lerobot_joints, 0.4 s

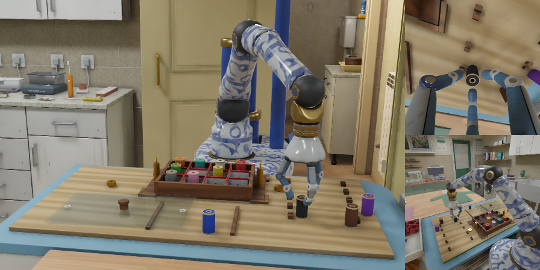R joints -13 39 17 77 -11 66 -47, 555 221 67, -1 1 -100, 20 98 1, 40, tips 0 -28 146, 24 14 146, -24 14 146. Torso joints 478. Base. Camera 1688 158 501, -96 -15 -25, -16 99 1
{"j1.pos": -13.3, "j2.pos": 38.6, "j3.pos": 16.7, "j4.pos": 77.5, "j5.pos": -10.6, "j6.pos": 65.6, "j7.pos": -47.4, "grip.pos": 28, "thumb_x.pos": 0.0, "thumb_y.pos": -28.3, "thumb_z.pos": 146.3, "index_x.pos": 24.5, "index_y.pos": 14.0, "index_z.pos": 146.2, "middle_x.pos": -24.3, "middle_y.pos": 14.2, "middle_z.pos": 146.5, "t1.pos": 478.3, "forward.pos": 0.0, "left.pos": 0.0, "turn_left.pos": 0.0}

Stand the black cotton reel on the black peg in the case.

{"j1.pos": -13.3, "j2.pos": 38.9, "j3.pos": 16.6, "j4.pos": 78.0, "j5.pos": -10.7, "j6.pos": 64.7, "j7.pos": -47.3, "grip.pos": 14, "thumb_x.pos": 0.0, "thumb_y.pos": -16.1, "thumb_z.pos": 144.4, "index_x.pos": 11.7, "index_y.pos": 6.4, "index_z.pos": 143.5, "middle_x.pos": -10.5, "middle_y.pos": 6.4, "middle_z.pos": 143.7, "t1.pos": 478.3, "forward.pos": -0.1, "left.pos": 0.0, "turn_left.pos": 0.0}
